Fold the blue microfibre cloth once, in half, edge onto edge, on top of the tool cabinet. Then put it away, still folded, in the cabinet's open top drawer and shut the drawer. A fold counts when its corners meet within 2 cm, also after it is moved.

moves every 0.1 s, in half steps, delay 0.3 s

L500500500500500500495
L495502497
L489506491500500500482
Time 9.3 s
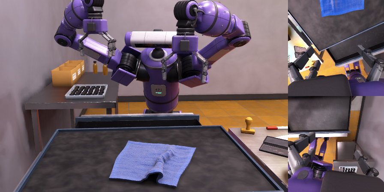C515 R447532556500600500401500517128e396510610 L539546492500600500401500517128e603506543

L476514482
L463522471500500500467
L452528461
L444534453500500500475
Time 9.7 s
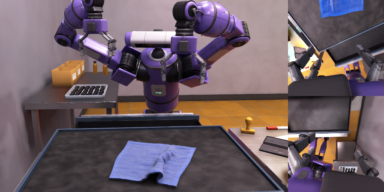C515 R447531556500600500401500517128e396510610 L536548490500600500401500517111e600506542

L439540450
L437544451498500501470e428518472
L437546451e425520475
L439548450498500501476
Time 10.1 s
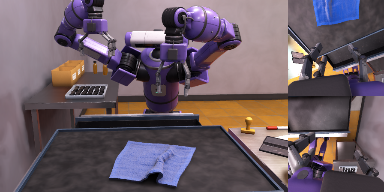C515 R447531556500600500401500517128e396510610 L525555480500600501401500517073e586510535

L442546454
L449542458498500501490
L462532469
L474520480
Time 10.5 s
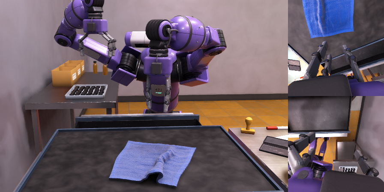C515 R447532556500600500401500517128e396510610 L511565470500600501401500517041e569516530

L487510489
hold
hold
hold
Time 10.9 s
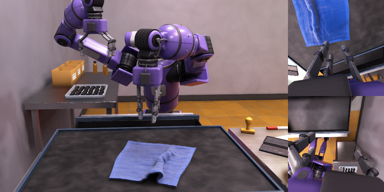C515 R447532556500600500401500517128e396510610 L505570465500600500401500517036e560521528

hold
L496510493
L494526485
L489546476
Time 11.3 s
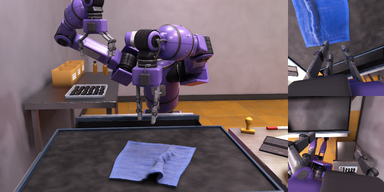C515 R447532556500600500401500517128e396510610 L505570465500600500401500517036e560520528

L485562469
L483566469
L489562474
L493550483
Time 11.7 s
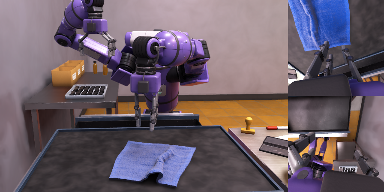C515 R447531556500600500401500517128e396510610 L503577461500600500401500517036e556524527

L495540491e492514500
L499532496e501508498
L500526500
L500520500
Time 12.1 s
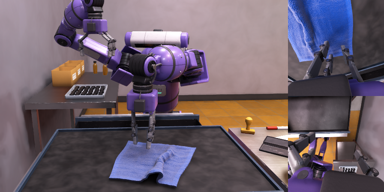C515 R447532556500600500401500517128e396510610 L501590456500600500401500517036e549534526

L500516500
L500512500
hold
hold
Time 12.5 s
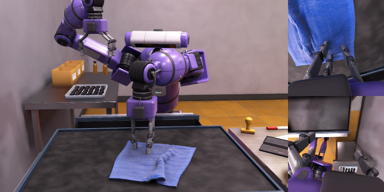C515 R447531556500600500401500517128e396510610 L501595456500600500401500517036e549536525

L489510507
L477508515
L460506528
L450504538
L451504547
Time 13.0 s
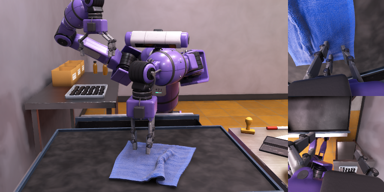C515 R447531556500600500401500517128e396510610 L500595457500600500401500517036e549535525

L457504549e505480503
L465504553
L470504556
L476504550
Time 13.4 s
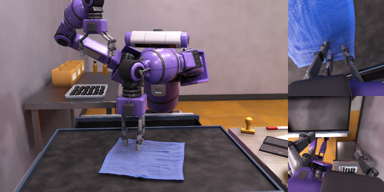C515 R447532556500600500401500517128e396510610 L491595464500600499401500517036e549534526

L485502537
L493494521
L498480507
L504460501
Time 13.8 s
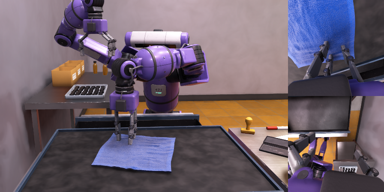C515 R447531556500600500401500517128e396510610 L485594476500600499401500517036e552529526

L514446498
L538442496e529466507
L562448493
L576450492
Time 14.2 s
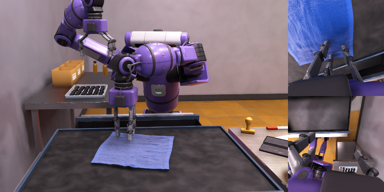C515 R447532556500600500401500517128e396510610 L485588477500600500401500517036e553525527

L582452490502502499500
L582452490
L583454492e559474513
L583454492
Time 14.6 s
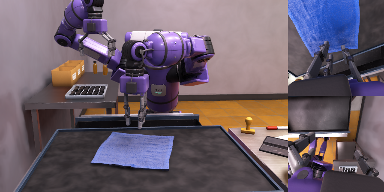C515 R447532556500600500401500517128e396510610 L499577476500600500401500517036e566519528

L578454491500502500500
L560466492
L540478495
L518490499
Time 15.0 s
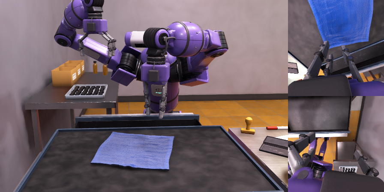C515 R447531556500600500401500517128e396510610 L517566474500600500402500518036e580514531

hold
L500500500
hold
L499502498
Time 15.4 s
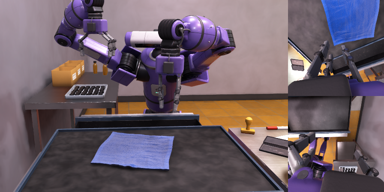C515 R447532556500600500401500517128e396510610 L524562473499600500402499519036e583514532

L498510494
L498522486
L496538472
L493552460e471522485
L490562457
